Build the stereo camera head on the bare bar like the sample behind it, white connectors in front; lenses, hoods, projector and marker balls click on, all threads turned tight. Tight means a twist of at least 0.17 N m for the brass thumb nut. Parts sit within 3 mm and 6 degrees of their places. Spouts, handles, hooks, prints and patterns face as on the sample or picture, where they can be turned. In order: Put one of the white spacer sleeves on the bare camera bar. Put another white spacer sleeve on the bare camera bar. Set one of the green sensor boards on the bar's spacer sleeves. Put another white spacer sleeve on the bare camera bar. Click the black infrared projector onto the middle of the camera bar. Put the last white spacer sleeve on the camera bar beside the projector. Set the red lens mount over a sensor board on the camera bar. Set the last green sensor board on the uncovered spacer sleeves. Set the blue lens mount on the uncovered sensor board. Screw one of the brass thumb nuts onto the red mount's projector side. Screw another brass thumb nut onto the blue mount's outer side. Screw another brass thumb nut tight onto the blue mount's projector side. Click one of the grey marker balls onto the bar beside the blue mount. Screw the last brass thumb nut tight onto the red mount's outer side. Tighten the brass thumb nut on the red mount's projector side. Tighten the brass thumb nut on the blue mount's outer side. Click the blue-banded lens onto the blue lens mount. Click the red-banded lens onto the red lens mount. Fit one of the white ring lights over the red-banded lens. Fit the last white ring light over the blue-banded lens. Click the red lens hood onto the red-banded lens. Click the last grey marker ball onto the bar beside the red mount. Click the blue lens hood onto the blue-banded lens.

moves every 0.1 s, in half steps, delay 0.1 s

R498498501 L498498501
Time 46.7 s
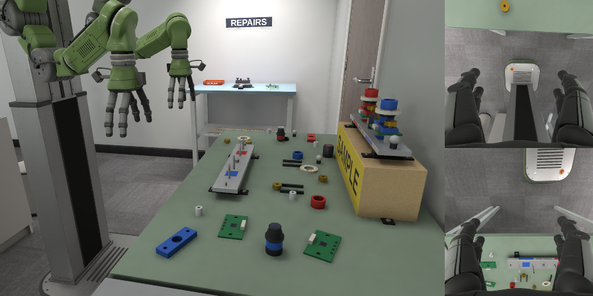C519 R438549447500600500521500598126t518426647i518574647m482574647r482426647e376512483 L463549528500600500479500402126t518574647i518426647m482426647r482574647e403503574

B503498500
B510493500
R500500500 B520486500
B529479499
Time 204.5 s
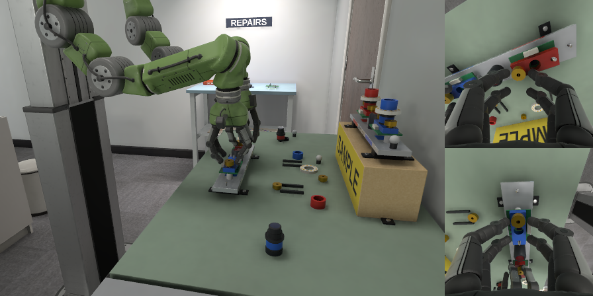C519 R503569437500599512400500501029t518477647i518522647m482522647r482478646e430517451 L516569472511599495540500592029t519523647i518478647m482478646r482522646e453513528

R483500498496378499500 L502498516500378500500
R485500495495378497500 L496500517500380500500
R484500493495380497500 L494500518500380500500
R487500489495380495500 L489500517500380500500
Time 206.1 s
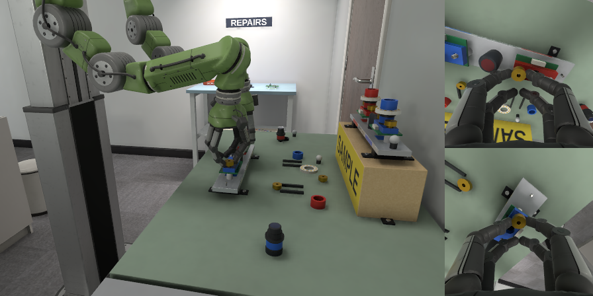C519 R502570437498599511402500480019t518483646i518517647m482508643r482492643e430517452 L517570473512599498520500598019t518517646i518482646m482490644r482510644e453513527

R515498501502614500500t500503499i500495499m500505502r500495502 L492498490500614500500t500497499i500504499m500496501r500504501
R514498497500616500500i500496499m500505502r500495502 L488498490500614500500m500496501r500504501
R511498495498616500500t500502499i500497499m500504501r500496501 L486498493500616500500t500498499i500503499m500497501
R508498492497616503500m500503501r500497501 L485498495500616500500m500497501r500503501
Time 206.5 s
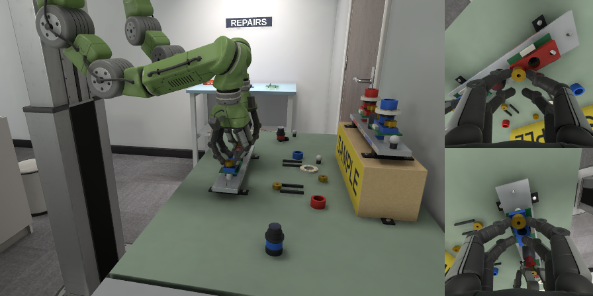C519 R505570436507599509420500560020t518482647i518518647m482513645r482486645e428520452 L514570470506599490586500550020t519517647i518481647m482486645r482514645e454512528

R508500490497616503500 L483498498498616500500i500504499m500499500r500501500
R506500488497616505500t501506498i500494498m500498499r500502499 L482498502500616500500t500495499i500507498m500503499r500498500
R501500487499616506500t501507498i500491497m500495498r500505498 L482498504500616500500t500494498i500509497m500505498r500495498
R499500486501616506500t501508498i500490497m500494498r500506498 L485498507500616500500t500492498i500509497m500506498r500494498
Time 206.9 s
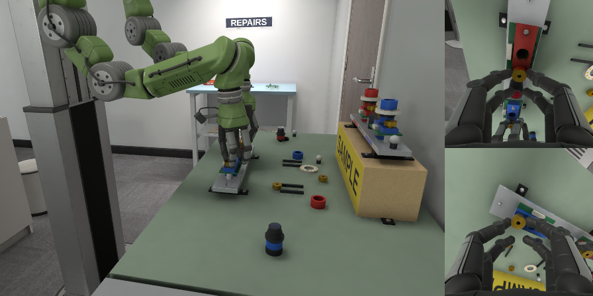C519 R507570433507600501493500600019t518482646i518517647m482512645r482487645e429521452 L511570470496599489595500468020t519518647i518482647m482487645r482513645e455509528

R495498487501616506500 L486498509500616500500t500494498i500508497m500503499r500497499
R491498486501614506500t500507498i500492497m500499500r500501500 L487498513500614500500t500495498i500506498m500499500r500501500
R489500488503614505500t500505498i500494498m500502501r500498501 L489498515500614500500t500496499i500505499m500497502r500503502
R486500491505616505500t500504498i500495498m500504501r500496501 L491498516500616500500t500497499i500504499m500496502r500504502
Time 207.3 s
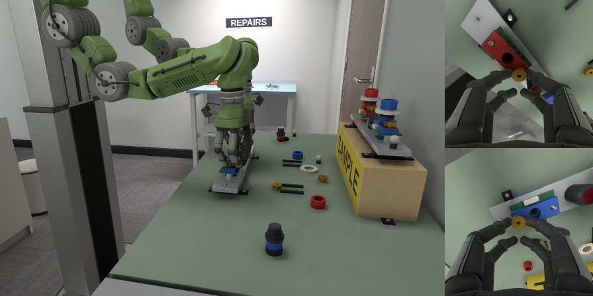C519 R506570429502600498570500571019t518482647i518517647m482509644r482490644e431521451 L509570472489599496539500408020t519518647i518482646m482489644r482512644e457505526

R482498494505616503500t500503499i500496499m500504501r500496501 L496498517500616500500i500503499m500496501r500504501
R481498496502616502500t500502499i500497499m500504501r500496501 L498498519500616500500t499497499i500503499
R480498500502614500500i500496499m500502501r500498501 L502498518500616500500i500502499m500498500r500502500
R480498504500614500500t500504499i500494498m500499500r500501500 L504498516500616500500t499498499e504474491
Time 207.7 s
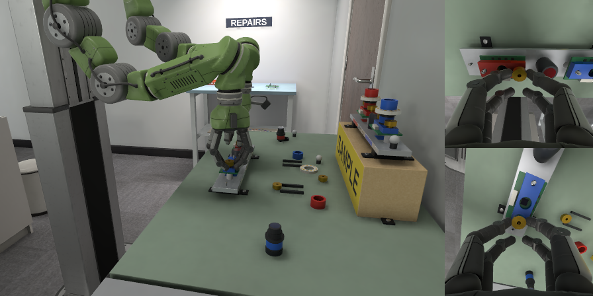C519 R503570428500600500600500495020t518482646i518518647m482514645r482485645e430523451 L509570475489599506456500410020t519518647i518482647m482485646r482515646e458501524

R481498508500610500500t500506498i500491497m500496499r500504499 L507498515500608500500t500496499i500504499m500501500r500499500
R486498509498588500500t500506498i500490496m500495498r500505498 L507498511500588500500t500494498i500507498m500504499r500496499
R492498508498562500500i500491497m500498499r500502499 L506498507500562500500t500492497i500509497m500506498r500494498
R495498505500538500500t500503499i500492498m500501500r500499500 L503498505500538500500t500493498r500496499
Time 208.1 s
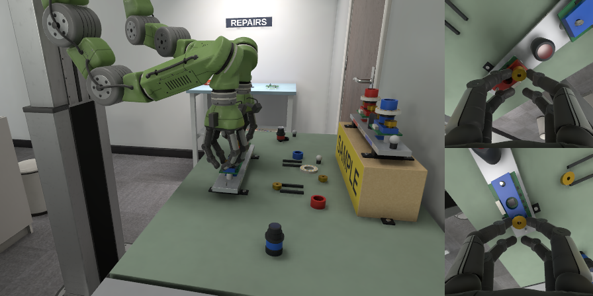C519 R500570429500600499579500439019t518483646i518518647m482510644r482489644e428524452 L510570477494599511413500451020t519518647i518482647m482487645r482513645e458498523

R497498503500520500500i499494498m500503501r500497501 L501498506500518500500t500495498i500506498m500499500r500501500
R497498503t500502499m500504501r500497501 L499498504500506498500t500496499
Li500504499m500496501r500503501
Rt500504499m500500501 L498498502500500500500t500497499i500503499m500497501r500503501
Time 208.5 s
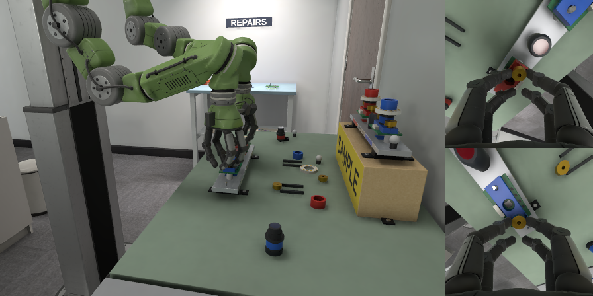C519 R500570429500600499570500428020t518482646i518518647m482513645r482486645e427524452 L511570477496599512407501463020t519518647i518482647m482487645r482513645e457497523

Rt500506498i499490497m500496499r500504499 Li500504499r500502501
Rt500508498i499487496m500493498r500506498 Lt499496499m500500501
Rt500507498i499488496m500495498r500505498 Lt499495499i500505499m500501500r500499500
Rt500505499i499490497m500499500r500501500 Lt500495498i500506498r500498499
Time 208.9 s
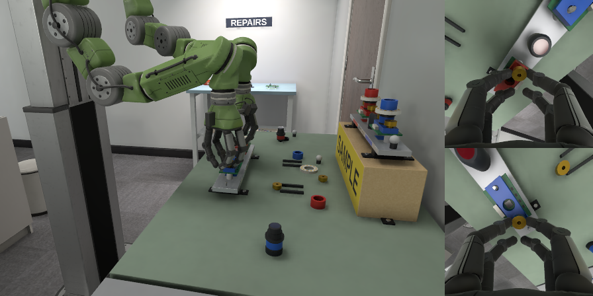C519 R500570429500600499570500429019t518483646i518518647m482508644r482491644e427524452 L511570477495599512407500463020t519518647i518482647m482486646r482515646e458497523

R497496503t500504499i499492498m500503501r500497501 Li500505499r500499500
Rt500503499i499494499m500505502r500495502 Lt500496499i500504499m500499500r500501500
Rt500502499i499495498m500505501r500495501 Lt500497499i500503499
Rt500501499i499495498m500504501r500496501
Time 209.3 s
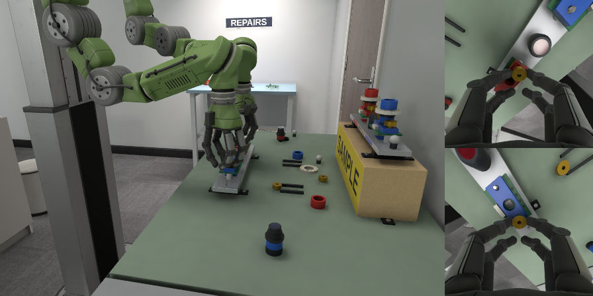C519 R499570429500600499570500429020t518483647i518519647m482512645r482487645e427524452 L511570477495599512407500463021t519518647i518482647m482486645r482514645e458497523

Rm500503501r500497501 Lm500499500r500501500
Ri499495499 Lt500496499i500504499
R497498505500518500500t500503499i499492497m500498499r500502499 L501498504500518500500t500495499i500505499m500502500r500499500
R494498508498546502500t500505499i499490497m500496499r500504499 L503498505500546500500t500494498i500506498m500503499r500497499
R494496510498548502500t500502500i500495499m500498500r500502500 L503498505500548500500t500497499i500503499m500501500r500499500
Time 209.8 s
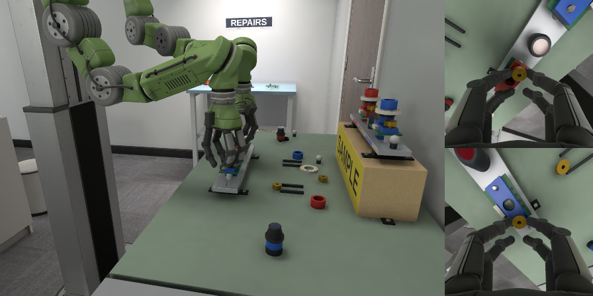C519 R499570430499600499563500422020t518483646i518519647m482514645r482486645e427524452 L511570477497599512404500472020t519518647i518482647m482486645r482515645e458497523

R495496507500526500500t500499500i500501500m500502501r500498501 L501500504500526500500t500501500i500499500m500498500r500501500
Ri500502500m500504501r500496501 Li500499500r500503501
Rt500498500i500502500m500504501r500496501 L498498502t500502500i500498500m500496500r500504500
Rt500497500i500502500m500504500r500496500 Lt500503500i500498500m500496500r500504500
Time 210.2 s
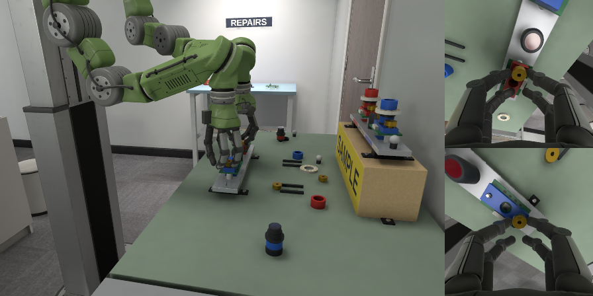C519 R499570430498600499548500412023t518482646i518521647m482515646r482485646e427524452 L512570478499599513401500489023t519519647i518480647m482485645r482515645e457496523

Rt500496500i500503500m500504500r500496500 Lt500504500i500497500m500496500r500504500
Rt500498500 Lm500496501r500503501
Rt500499500i500501499m500504500r500497500 Lt499501500m500496501r500503501
R500498500500484500500m500504500r500497500 L496498501498484500500r500503501
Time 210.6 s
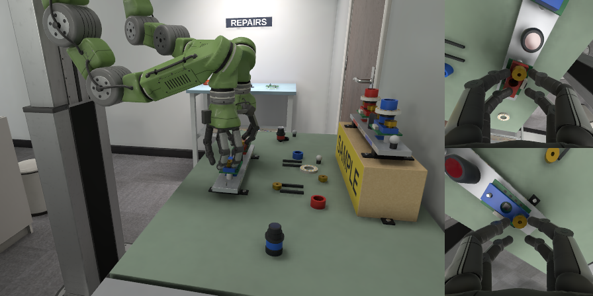C519 R499570431498600499549500413029t518478646i518524647m482519646r482480646e427524452 L512570478499599513401500489030t519523647i518477647m482480646r482520646e457496523

R501498496500458498500t500499500i500499499 L492498502498458498500
R506496492502428498500r500498501 L490496500500428498500t500499499
R508496492502404498500 L487496497500404500500
R513496493502392500500 L488496492500392500500
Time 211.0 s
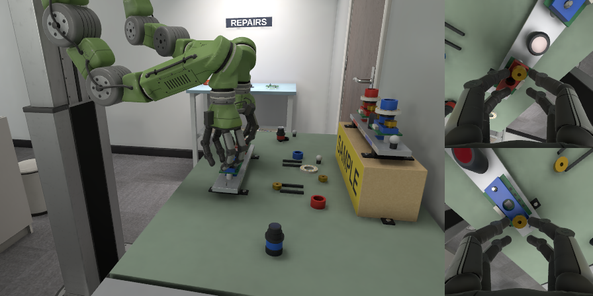C519 R500570429500600500578500437029t518478647i518523646m482522646r482478646e428523452 L510570477495599511412500452029t518522647i518477647m482478646r482522646e458498523

R515498495500390500500 L488498490500390500500
R516496500500388500500 L491496488500390500500
R515496505498388498500 L493498487500388500500
R514496507496388499500 L497498488500388500500
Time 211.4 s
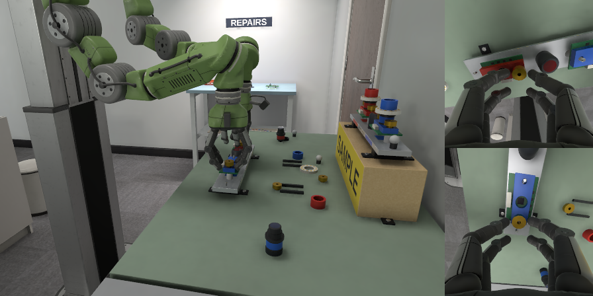C519 R503570428500600500600500504029t518477647i518523646m482522646r482477647e431522451 L508569475489599505465501406029t518522646i518477647m482478646r482522647e458501524

R510498510495388497500 L500498490498388500500
R509496514495388497500 L504498489498388498500
R507498515497388495500 L504498489500388500500
R506496517497388495500 L506498490500388500500
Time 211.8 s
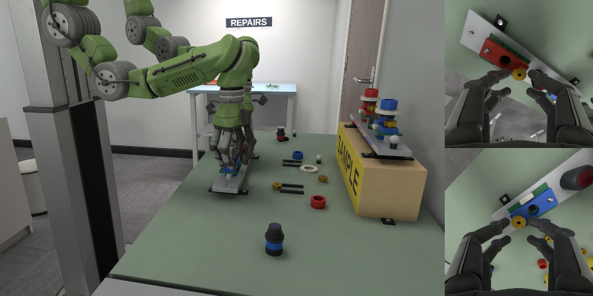C519 R506569430503600498556500583029t518477647i518523646m482522646r482477647e431521452 L509569471490599493554500416029t518522646i518477647m482478646r482522647e457507527

R502498516498388492500 L511498493500388500500
R498496517500390492500 L511498495500388500500
R494498518501388494500 L514498497500388500500
R493498516501388496500 L513500501500388500500
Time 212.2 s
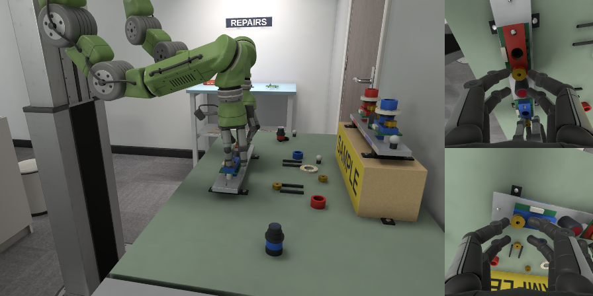C519 R507569434508600502478499598029t518477647i518523646m482522646r482477647e428521453 L512569469498599488598500483029t518522646i518477647m482478646r482522647e455510528

R490498512501388496500 L513500505500388500500
R486498511503388497500 L512500508500388500500
R486498509502388498500 L510498510500388500500
R485498507502388500500 L509498512500388498500
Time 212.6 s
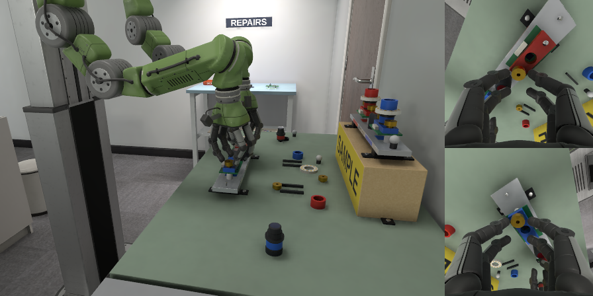C519 R505569436506599510413500550029t518477647i518523646m482522646r482477647e428519452 L515569470507599491580500560029t518522646i518477647m482478646r482522647e453513528

R482500504500388500500 L507500513500388498500
R484500502498388498500 L503498514500388500500
R484500500496388499500 L500500516498388500500
R485500497496388499500 L498500517500388500500
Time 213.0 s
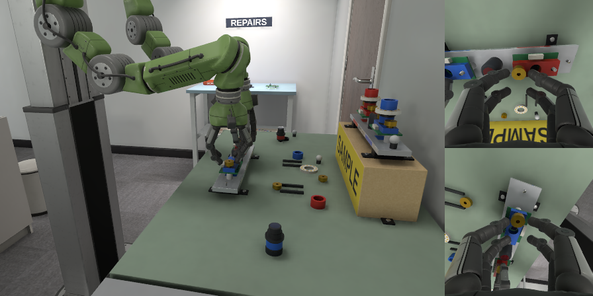C519 R502569437497599511405500470029t518477647i518523646m482522646r482477647e430515452 L517569473512599499509500600029t518522646i518477647m482478646r482522647e453514527

R484500493495388497500 L496500517500388500500
R488500490497388495500 L491500516500388500500
R489502488497388495500r500501499 L489498513500388500500i500502499
R493500489497400495500t500505500i500496500m500496500r500506499 L488500509500400500500t500496500i500506499m500504500r500495500
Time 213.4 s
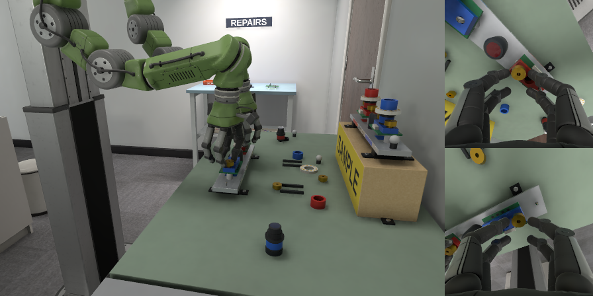C519 R499569434493600503458500409029t518477647i518523646m482522646r482477647e428513453 L515570477509599508433500574029t518522646i518477647m482478646r482522647e455513525

R496500491499418494500r500505500 L489500507500420500500
R497500497500464498500i500496500 L493502506500464500500t500496500i500504500m500504500
R499500504500520502500r500502500 L500500502500520500500t500497499i500505499m500505499r500495498
R503498512501568504500t500506498i500491497m500492497r500508497 L505500497500568500500t500492497i500512496m500511496r500489496
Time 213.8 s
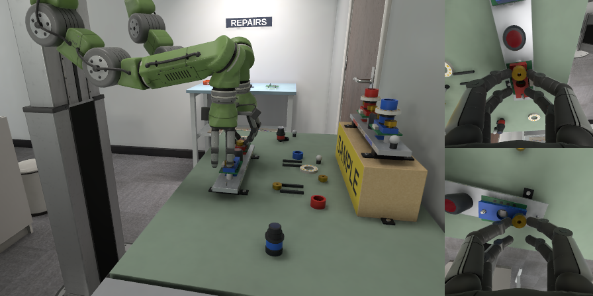C519 R498570433495600500499500400022t518482647i518520646m482519646r482482647e427512453 L514570477505599511408500540021t518518646i518481646m482482646r482517646e455513524

R504498516501598506500t500511496i500484494m500485495r500515494 L509498494500598500500t500488495i500519492m500517493r500483493
R505498515503612505500t500512495i500482493m500484494r500516493 L508498490500612500500
R509496514503614505500t500512495r500511496 L506498488498616500500t500488496i500519493m500508497
R511496512503614503500t500510496i500485495m500497499r500503499 L501498487498616500500t500490497i500516494m500504499r500496499e494496510
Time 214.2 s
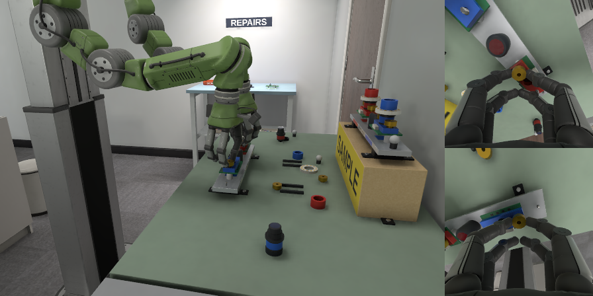C519 R499570435493600505441500419018t518484646i518518646m482507642r482494642e429514452 L516570476510599507448500585018t519517646i518483646m482494642r482506642e454513525

R512496508502616502500t500508498i500488497m500500501r500500501 L497498488500614500500t500491497i500514495m500502499r500497499e496494509
R512496506504616499500t500506498i500491497m500502501r500498501 L495498489500614500500t500493498i500512496m500500501r500499500e497494507
R513498503502616500500t500505499i500493498m500504502r500496502 L492498490500616500500t500495498i500509497m500498501r500502501
R512498499500616500500t500504499i500495499m500505502r500495502 L490498490500616500500t500497499i500507498m500496502r500504502
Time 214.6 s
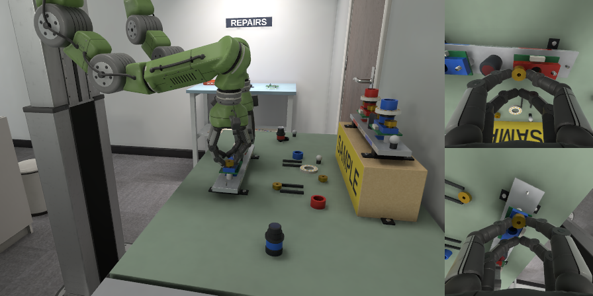C519 R503570437500599512400500501019t518483647i518517646m482508643r482493643e429518452 L516570472511599495540500592018t519517646i518482646m482493643r482506643e453513528

R512498497498616500500i500497499m500505502r500494502 L486498493500614500500t500498499i500506498m500495502r500505502
R511498493498616500500t501503499i500498499m500504501 L485498495500614500500t500498500i500505499m500495502r500505502
R508498492498616502500t501503499m500504501r500496501 L483498498500616500500t500498500i500504499m500495502r500505502
R506500490499614504500 L484498502500616500500m500497501r500503501
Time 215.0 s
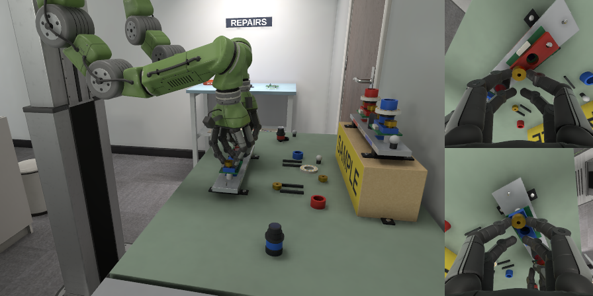C519 R506570435508599507435500576021t518482647i518519647m482514645r482487645e428520452 L514570469504599489595500531020t519518647i518482647m482488645r482512645e454511528

R504500489497616507500t500503499i500498500r500498501 L483500506500616500500
R501500487499616506500 L485500507500614500500t500498499i500503499m500499500r500501500
R499500486499616506500t500505499i500497500m500499500r500501500 L485498507500616500500m500499500r500501500
R495498487501614506500t500506498r500502499 L486498511500616500500t500498499i500502499m500498500r500502500
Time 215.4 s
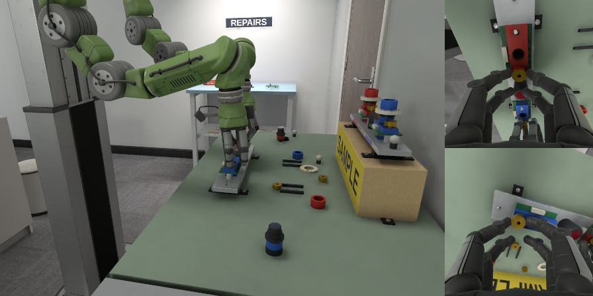C519 R507570432507600500503500600022t518481647i518519647m482516646r482485646e429521452 L511570470495599489591500458020t519519647i518482647m482485646r482514646e455509528

R491498488503616505500t500505498 L487498513500616500500i500503499m500499500r500501500
R487498489505616505500t500504499r500500499 L491498514500614500500t500496499i500506498m500503499r500497499
R484498491505616503500t500504499i500498499m500501500r500499501 L493498516500616500500t499492497i500510496m500508497r500492497
R482498494502614502500t500503499r500498501 L498498519500616500500t499491497i500513496m500510497r500490497
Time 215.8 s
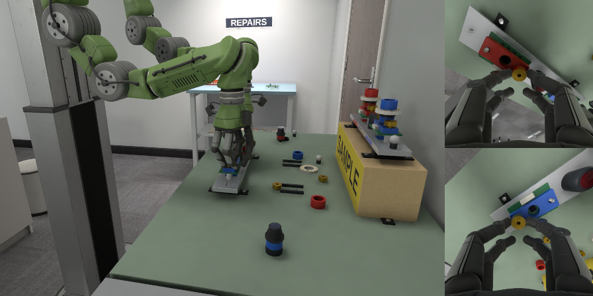C519 R506570429502600499577500564021t518482647i518519647m482515646r482487645e431521451 L508570472489599497529500404020t519518647i518482646m482485646r482515646e457505526

R481498498502616502500m500502500 L502498518500616500500t500492497i500511496m500506498r500494498e508472490
R482498502502616500500i500498499r500499500 L504498518500614500500t500494498i500509497m500501500r500499500e506474490
R482498504500614500500t501502499 L507498515500614500500t500495498i500507498m500497501r500503501e502478491
R483500508500598500500i500497499 L507498513500600500500t499496499i500505499m500495502r500505502e501484494
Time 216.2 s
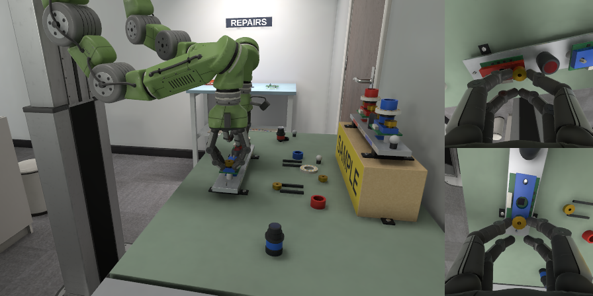C519 R502570428500600500597500474021t518483647i518519647m482516646r482485646e429523451 L509570476491599507439500421019t519518647i518483646m482492644r482507643e458499523

R488498509498576500500t500504499i500495499m500497500r500502500 L505498511500576500500t499496499i501503499m500495502r500505502
R492498508498550500500t500506498i500492497m500495498r500505498 L502498508500550500500t499497499i501502499m500496501r500505501
R497498505500528500500t500507498i500490497m500494498r500506498 L501498504500528500500i501502499m500497501r500503501
R498498502500512500500t500505498i500491497m500497499r500503499 L500500502500512500500t500498499i501502499m500497500
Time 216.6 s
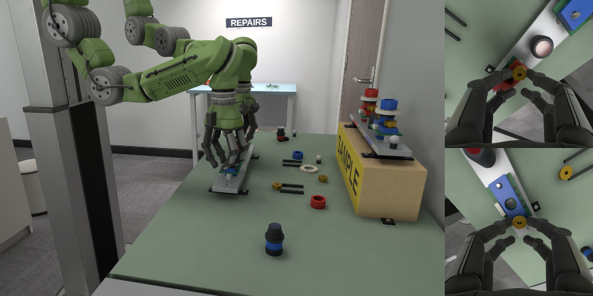C519 R500570429500600499572499431021t518483647i518520647m482513645r482487645e428524452 L510570478495599511408500460020t518518647i518482646m482487645r482513645e458497523

Rt500503499i500494498m500501501r500499501 Lt500496499i501505499m500501500r500499500
Rm500503501r500497501 Lt500494498i501508497m500504498r500496498
Rt500503499i500496499m500503501r500497501 L498498502t500492497i501511496m500508497r500493497
Rt500502499m500503501r500497501 Li501510497m500505498
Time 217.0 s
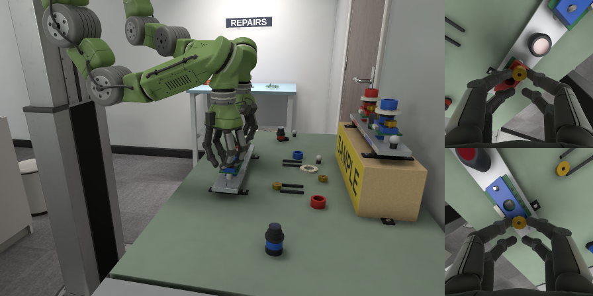C519 R500570429500600499570500429021t518483647i518519647m482513645r482488645e428524452 L511570478495599511407500463020t518518646i518483646m482487645r482512645e458497523

R497498503500518500500i500497499m500503501r500497501 L500498502500518500500t500493498i501509497r500497499
R494498508498546502500r500498500 L505498503500546500500t500494498r500500501
R494498508498548502500t500501500i500498500m500500499r500500499 L505498503500548498500t500497499i500504499r500501500
R495498505500526500500t500500501i500501500m500499499r500501499 L503498503500528498500t499500500i500501500
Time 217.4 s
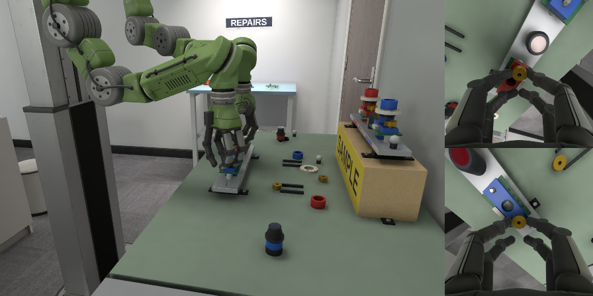C519 R499570430499600499558500419021t518482647i518519647m482516646r482485646e428524452 L511570478497599512403500477019t519518646i518483646m482492643r482508643e458497523

R497498503500508500500t500499500 Lt499501500i500500499m500499500r500501500
R498498502t500498500i500502500m500501501r500499501 Li500499499m500497500r500502500
Rt500497500i500503500m500503501r500497501 Lt500501499i500498499m500496500r500503500
Rt500496500i500504500m500505501r500494501 Lt500503499i500497500m500496500r500504500
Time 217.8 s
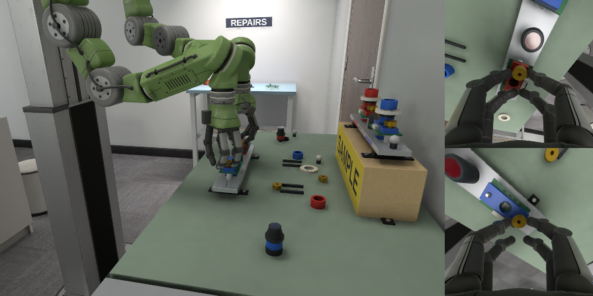C519 R499570430498600499548500412024t518481647i518521647m482516646r482485646e428524452 L512570478499599512401500490023t518520647i518481646m482490643r482509643e457497523

Ri500501500m500505501r500494501
Lm500496501r500504501
R498496502t500498499i500501499m500505500r500495500 L498496500t500502500i500497500m500492502r500509502
R498486502t500498500i500502500m500504500 L496488501t500501501m500491503r500510503
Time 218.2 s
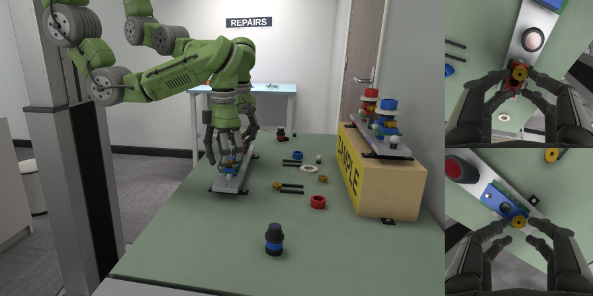C519 R499570430498600499548500412030t518477647i518523647m482520647r482479646e428524452 L512570478499599512401500490028t518523646i518479646m482487643r482513643e457497523

R498474502500494500500 L498472502500494500500m500492502r500508502
R498460502500476500500i500501500 L498448502500478500500r500505501
R498454502500464500500 L498436502500464500500i500499501m500497501
R498470502500466500500 L498446502500466500500
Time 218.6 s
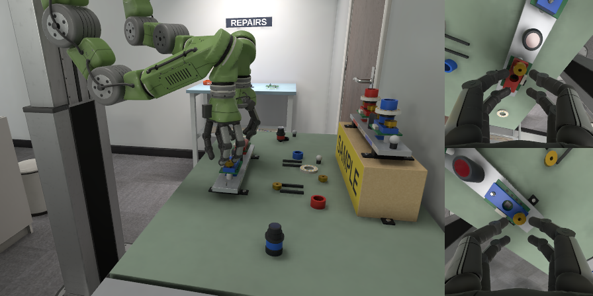C519 R499564430499600499558500418033t518475647i518524647m482524646r482476646e429522452 L512562478498599512402501479032t518524647i518476646m482477646r482523646e457493524

R498488500500476500500 L498468502500474502500
R498496500500488500500 L498486502
L498496502500496500500
hold
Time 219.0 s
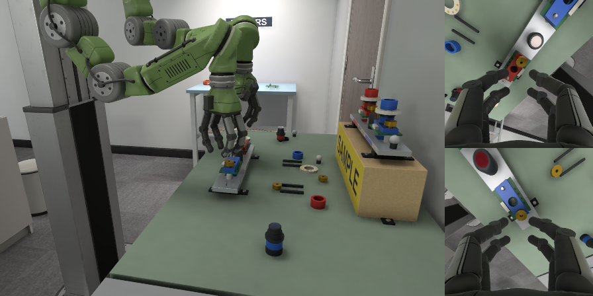C519 R499561430499600499569500428033t518475647i518525647m482524646r482476646e429522452 L512556478496599511407500464033t518524647i518475647m482476647r482524646e458492524

hold
hold
hold
L497498503
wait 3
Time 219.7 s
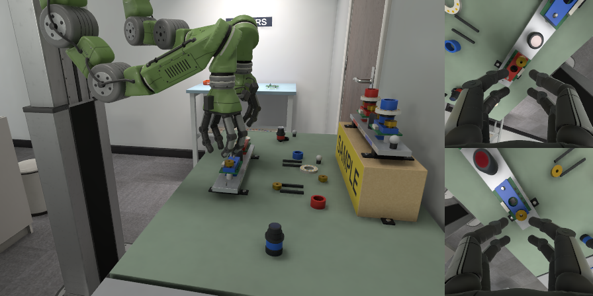C519 R499561430499600499569500428033t518475647i518525647m482524646r482476646e429522452 L512556478496599511407500464033t518524647i518475647m482476647r482524646e458492524

B503498500
B510494500
B519488500
B529482500
B537477499
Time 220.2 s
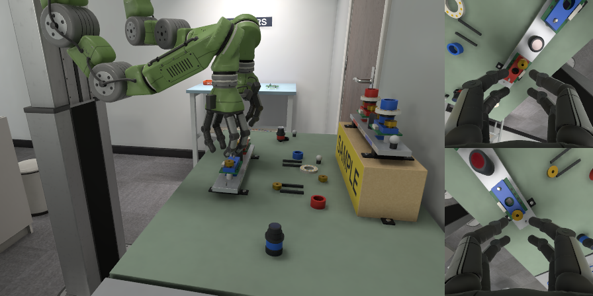C519 R503560427499600498569499428033t518475647i518525647m482524646r482476646e435522446 L515556475496599511407500464033t518524647i518475647m482476647r482524646e464492518

B543473499
B548470499
B551468500
B552467500
